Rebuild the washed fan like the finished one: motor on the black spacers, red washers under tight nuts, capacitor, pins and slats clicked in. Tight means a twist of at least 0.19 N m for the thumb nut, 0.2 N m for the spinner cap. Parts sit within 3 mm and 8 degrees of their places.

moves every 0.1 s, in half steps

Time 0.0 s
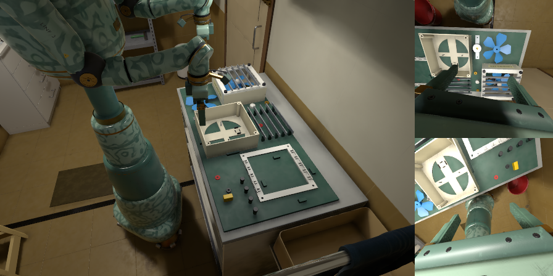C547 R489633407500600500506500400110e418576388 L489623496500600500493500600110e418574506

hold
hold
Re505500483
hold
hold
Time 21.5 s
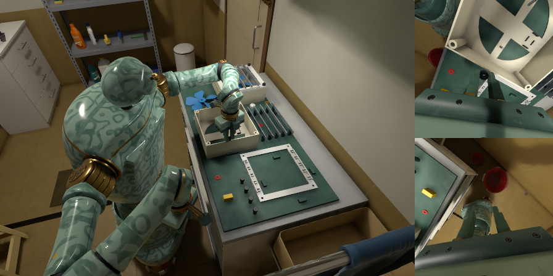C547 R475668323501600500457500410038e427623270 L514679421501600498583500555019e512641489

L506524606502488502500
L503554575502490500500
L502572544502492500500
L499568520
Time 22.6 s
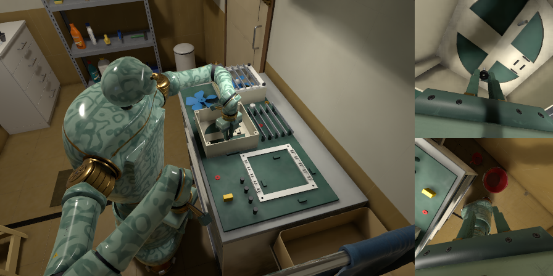C547 R475668323501600500457500410038e427623270 L515696435501600500579500561019e502652506

L500502500
L500506502
L500508502
L500510500
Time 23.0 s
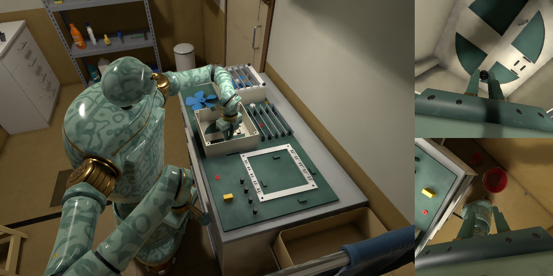C547 R475668323501600500457500410038e427623270 L515697436501600500579500561019e502653506

L500510500
L498512500e498516498
L498510500
L500510500
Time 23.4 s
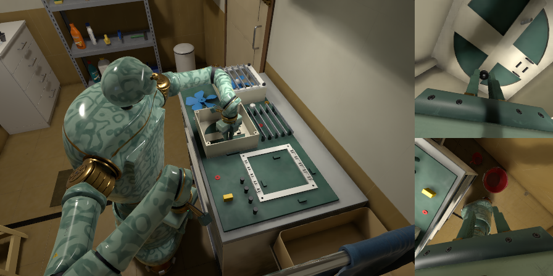C547 R475668323501600500457500410038e427623270 L515699436501600500579500561019e502655506

L500510500
L498512500
L498510500
L500510500
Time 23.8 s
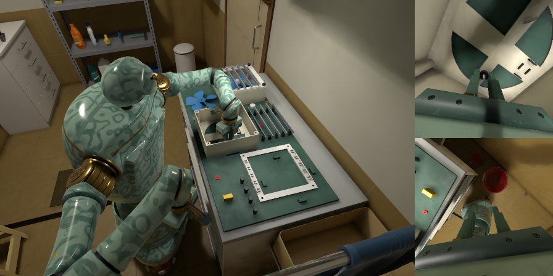C547 R475668323501600500457500410038e427623270 L515702436501600500579500561019e501657506

L500510500
L500510498
L498506500
L498502500
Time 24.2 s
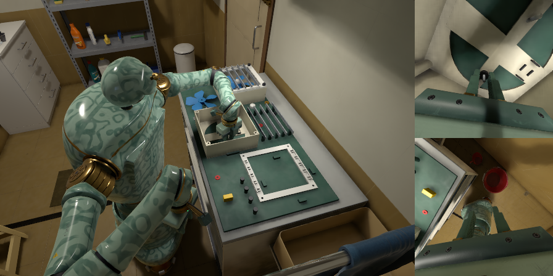C547 R475668323501600500457500410038e427623270 L515704435501600500579500561019e501658506

hold
hold
L500500500500500500510
L500500500500500500508
hold
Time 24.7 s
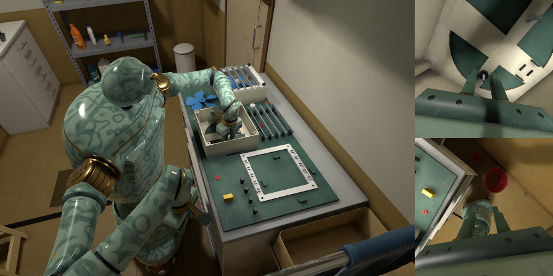C547 R475668323501600500457500410038e427623270 L515704435501600500579500561027e501658506

hold
L498490500
L498474500
L500454502
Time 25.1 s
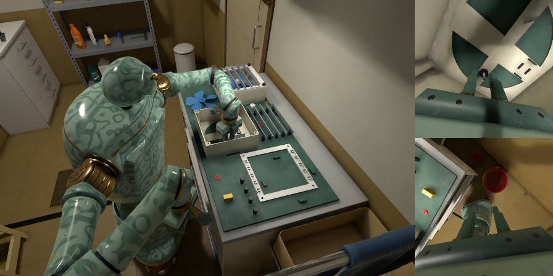C547 R475668323501600500457500410038e427623270 L515700435501600500579500561027e501656506

L505434503500502500500
L522426512500506500497
L549430526500510500500
L578440539500514500500
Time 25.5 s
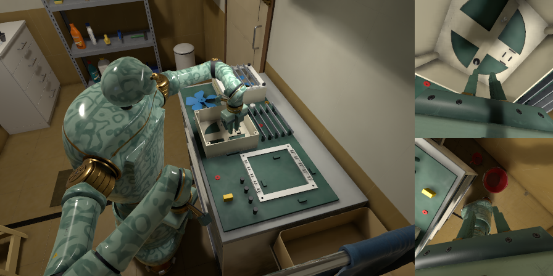C547 R475668323501600500457500410038e427623270 L522686439501600499583500557024e502648507

L600452550500518500500
L611464556500518500500e505500493
L616474559502518500500
L618482559502518498496
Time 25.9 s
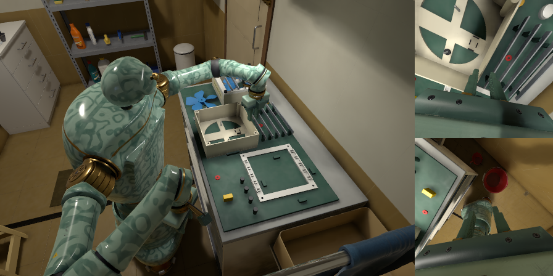C547 R475668323501600500457500410038e427623270 L546679451499600499589501545020e503646505

L620488560502518498500
L620496560502518498500e527500457
L620500560502518498500
L611508556501518496500
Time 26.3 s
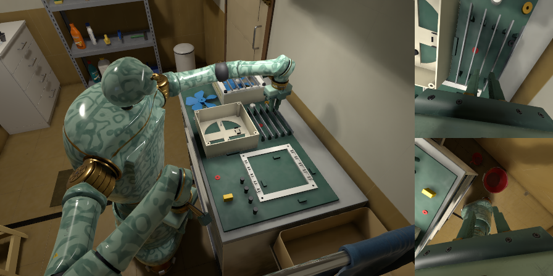C547 R475668323501600500457500410038e427623270 L571678463499600499594501533020e509646496

L593518547501514496500
L565528533502510498500
L534530519502506498500
L514524508504504497500
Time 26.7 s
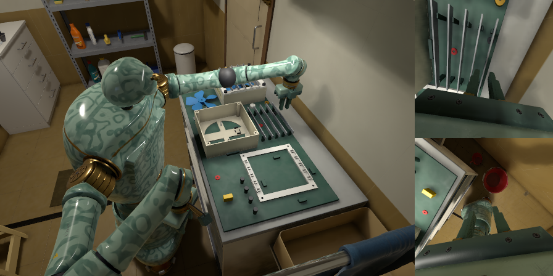C547 R475668323501600500457500410038e427623270 L582683469499600498596501526020e514646483

hold
L502502500502500498500
hold
hold
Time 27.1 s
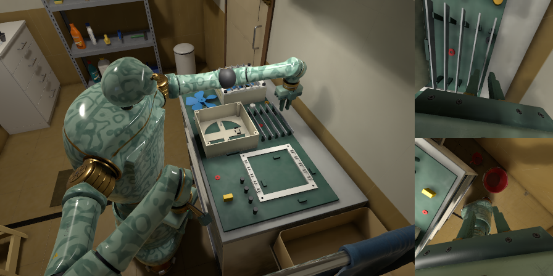C547 R475668323501600500457500410038e427623270 L583684469500600500597500526020e514647483

L498514500
L498528498
L498544498
L500548500
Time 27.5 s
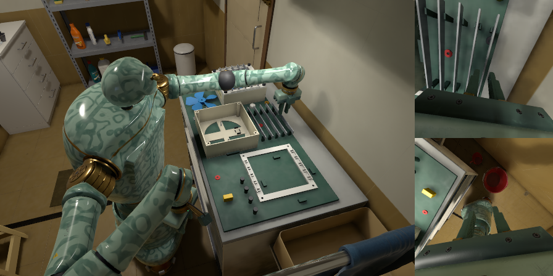C547 R475668323501600500457500410038e427623270 L583691469500600500597500526020e513650483

L500546500
L500536498
L498520498
L498506500
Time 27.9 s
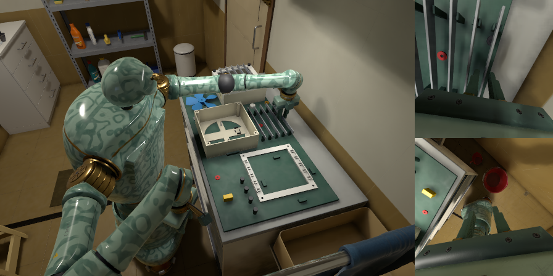C547 R475668323501600500457500410038e427623270 L583698469500600500597500526020e513654484

hold
L500498500500500500480
hold
hold
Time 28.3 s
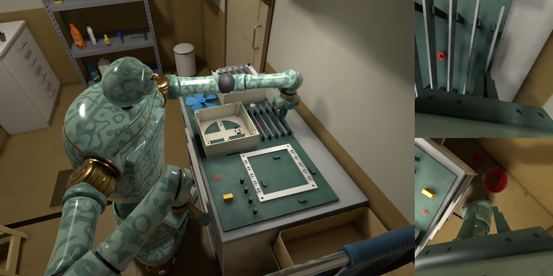C547 R475668323501600500457500410038e427623270 L583698469500600500597500526003e513654483

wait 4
L498498500
L498496500
hold
hold
hold
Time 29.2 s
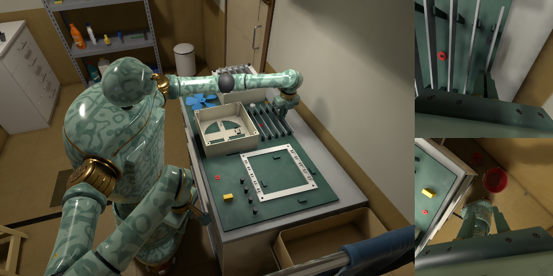C547 R475668323501600500457500410038e427623270 L583697469500600500597500526003e513654484

L498482500
L498464498
L497452492500508500500
L492454479500518500500
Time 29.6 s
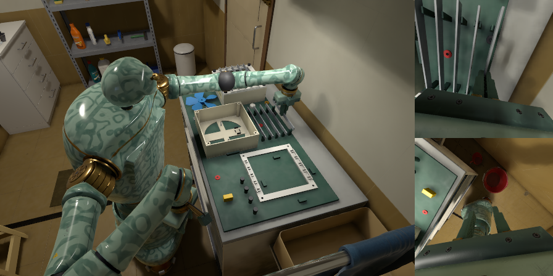C547 R475668323501600500457500410038e427623270 L582690468500600500597500522003e513651483

L485464446500536500500
L477474413500554500500
L471484391502566500500
L468492384502570500500
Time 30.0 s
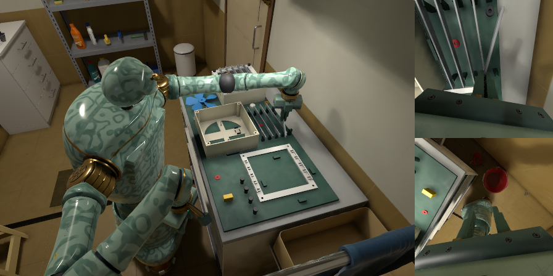C547 R475668323501600500457500410038e427623270 L578685449501600501598499483003e514651480

L465498382500570500500
L467502382500570500500
L467506380500570500500
L467510380502570498500e505508434
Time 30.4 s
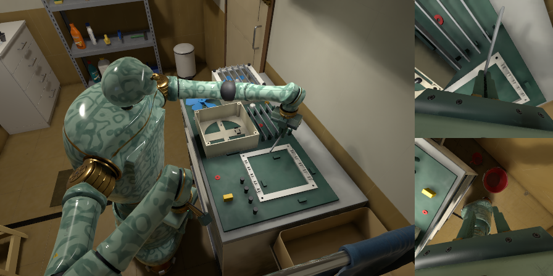C547 R475668323501600500457500410038e427623270 L571686424502600501577499436003e516654468

L467514382502570498500e500508431
L468516386502570498500
L469524394500564500500
L476530411500556500500
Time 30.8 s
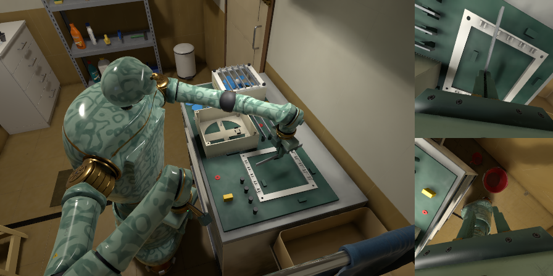C547 R475668323501600500457500410038e427623270 L564691401503600501538500407003e515656452

L484532444500538498500
L492528475500520498500
L497518494500508500500
hold
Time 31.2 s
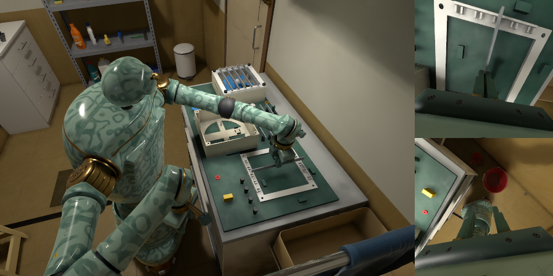C547 R475668323501600500457500410038e427623270 L563696395503600501524500403003e514660446

hold
hold
L498504502500500498500
L498510502
L498516502
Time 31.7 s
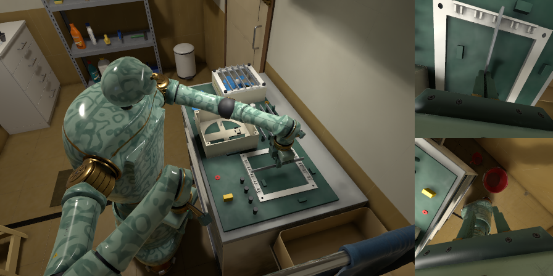C547 R475668323501600500457500410038e427623270 L563697395504600501524500403003e514661447

L498516500
L498514500
L498510500
L496506501
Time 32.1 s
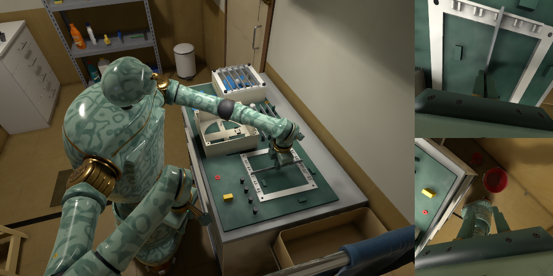C547 R475668323501600500457500410038e427623270 L563700395504600501524500403003e513663447

L494502499498500500500
L496502499498500502500
L498504498499500504500
L498504500499500506500
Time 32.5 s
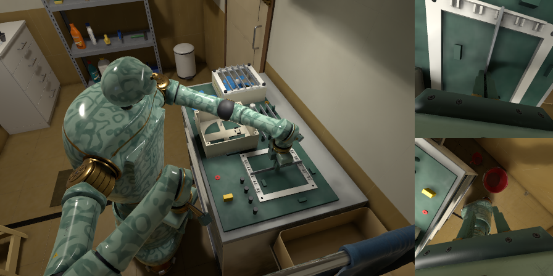C547 R475668323501600500457500410038e427623270 L562701395502600500524499403003e513663447

L500504500
L500502500498500502500
hold
hold
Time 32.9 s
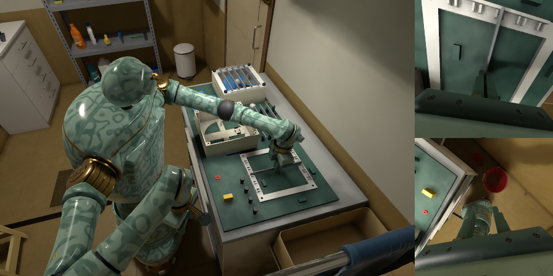C547 R475668323501600500457500410038e427623270 L562702395500600499524499403003e513663446

L498498500500500500517
hold
hold
hold
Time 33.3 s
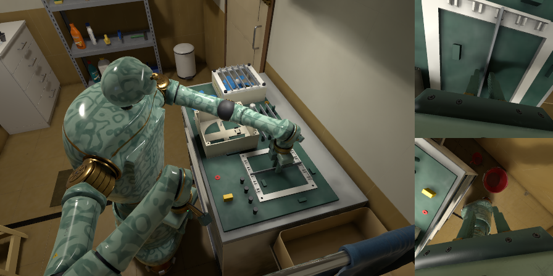C547 R475668323501600500457500410038e427623270 L562702395500600499524499403020e513663446

L500490500
L500476500
L500466512500494500500
L504462532500482500500
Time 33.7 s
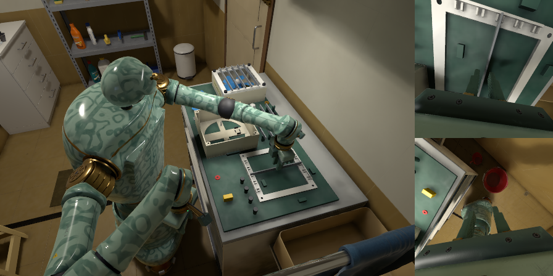C547 R475668323501600500457500410038e427623270 L562697397500600499528499404020e514661447

L511464563500466500503
L517468597500450500500
L521474620500440500500
L521478630500436502500
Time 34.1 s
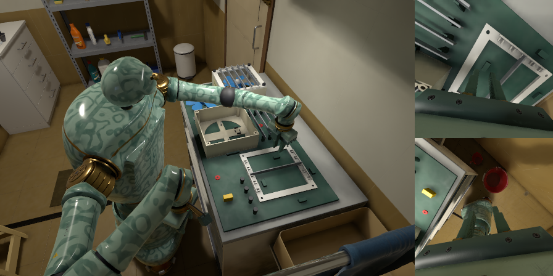C547 R475668323501600500457500410038e427623270 L566691417501600499561499420023e516658463

L521482634500434502503
L523486632500436502500
L523490634500436500500
L523492634500434500500e482490570
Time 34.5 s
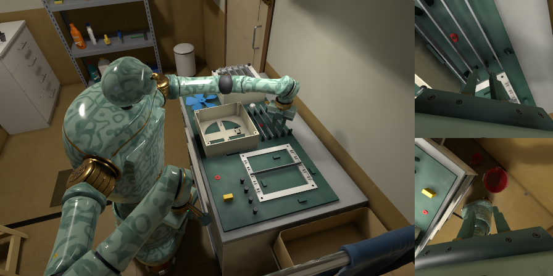C547 R475668323501600500457500410038e427623270 L571688445501600499590499457026e513654482

L523494632500434500500e482492558
L521498632502436502500
L520504628502438502503
L521510622502440500500
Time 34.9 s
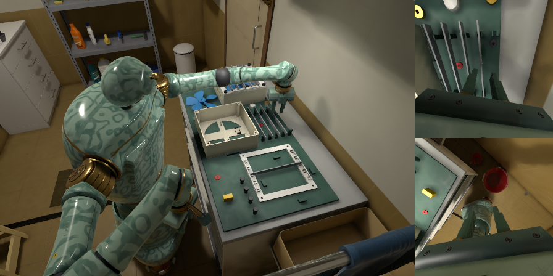C547 R475668323501600500457500410038e427623270 L576689473500600499600500503029e510652493

L517518600500450498500
L512526569500464500500
L506532535502480500500
L502536512
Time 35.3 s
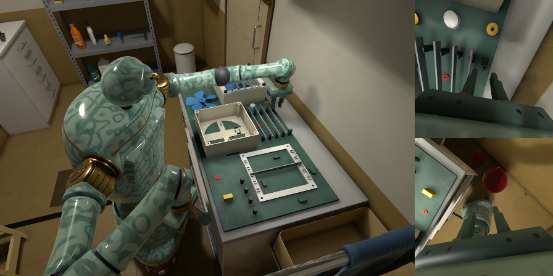C547 R475668323501600500457500410038e427622270 L578695486500600500597500526029e508652496

L498528502
hold
hold
L500498498
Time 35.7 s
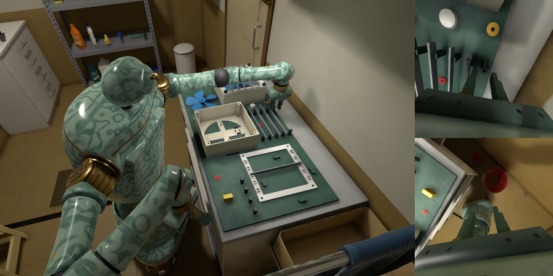C547 R475668323501600500457500410038e427622270 L578697486500600500597500526029e508654496

hold
L500508500
L500522498
L500532498
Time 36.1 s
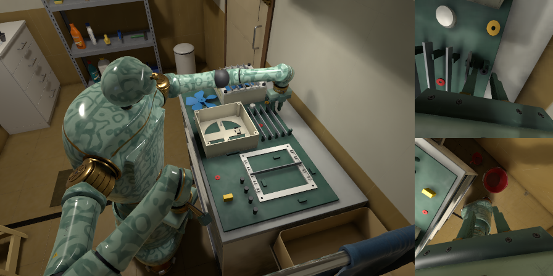C547 R475668323501600500457500410038e427622270 L578701485500600500597500526029e508655496

L500536498
L500526498
L500514498
L500502500
